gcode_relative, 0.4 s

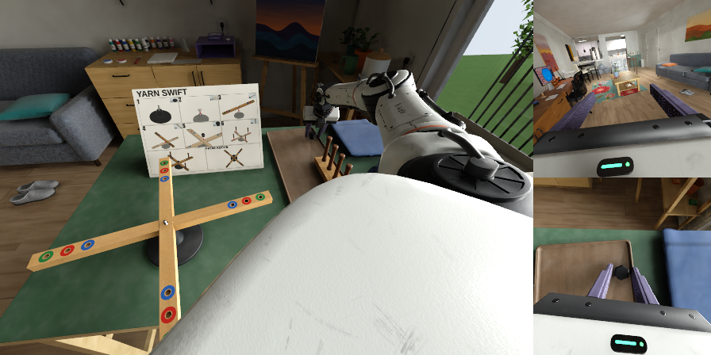R 410 -844 32, 26 -41 -88, -85 -53 0, 44. L 2 657 388, 90 42 -7, 42 -91 0, 128. Base. Head -55 44. Camera 117 -67 538, 41 -59 -69, -82 -57 0

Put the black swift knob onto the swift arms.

T1 G91 G1 X0.3 Y0.1 Z-0.1 A0.0 B0.0 C0.0 S0.0
